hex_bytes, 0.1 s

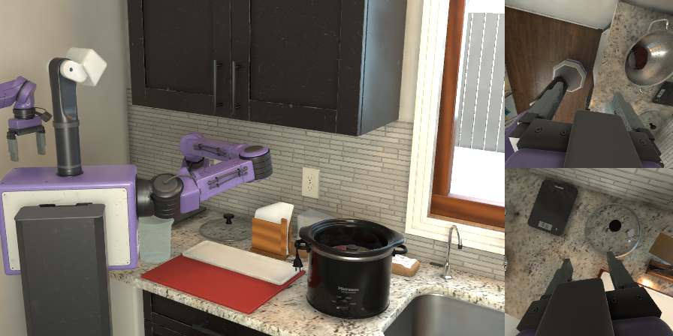R -189 663 2091, 3 87 50, 100 0 -7, 66. L -728 504 1927, 0 100 0, 54 0 84, 94. Base. Camera 1780, 0 27 96, 100 -1 0

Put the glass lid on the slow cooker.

80B83583E7E38018304D0800800800800800800000800800800
